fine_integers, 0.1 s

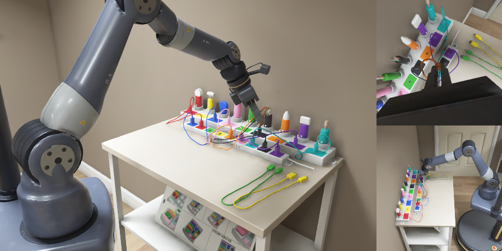R 656 173 130, 49 -13 -86, -28 -96 -1, 11. Base. Camera 151 -653 481, 29 88 -37, 95 -31 0
65557,17294,13022,29396,-4223,7960,1071,0,0,0

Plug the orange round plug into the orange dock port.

70195,18659,11313,28152,-4780,10191,0,-6,9,0
